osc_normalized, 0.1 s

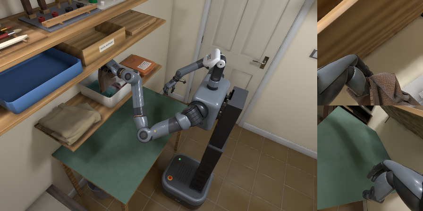R 458 -364 96, 1 -1 -100, 58 81 0, 36, tips 17 21 124, 26 73 125, 6 73 124, -15 73 121. L 700 186 606, 79 -7 -61, -61 6 -79, 5, tips 11 -26 123, 23 -46 123, 6 -49 126, -13 -48 122. Base. Camera -58 998 1365, 29 -64 -71, -88 -47 7

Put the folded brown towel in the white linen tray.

[0.000, 0.000, 0.000, 0.000, 0.000, 0.000, 0.25, 0.000, 0.000, 0.000, 0.000, 0.000, 0.000, 0.000, 0.000, 0.000, 0.000, 0.000, 0.000, -0.002, 0.002, -0.035, 0.014, 0.064, 0.002, 1.00, 0.000, 0.000, 0.000, 0.000, 0.000, 0.000, 0.000, 0.000, 0.000, 0.000, 0.000, 0.000, 0.000, 0.000, 0.000]
